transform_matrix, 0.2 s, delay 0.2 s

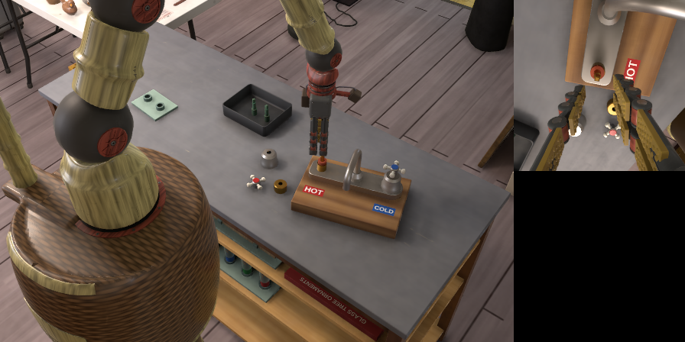R 572 -154 162, 1 0 -100, -91 -41 -1, 38. Base. Camera -399 -636 1178, 57 40 -72, 54 -84 -4
matrix: 0.412 -0.911 0.009 0.572 -0.911 -0.412 0.001 -0.154 0.003 -0.009 -1.000 0.162; gripper: 0.038
base: 0.000 0.000 0.000

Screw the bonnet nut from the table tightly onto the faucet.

matrix: 0.094 -0.996 0.006 0.511 -0.996 -0.094 0.000 -0.086 0.000 -0.006 -1.000 0.106; gripper: 0.050
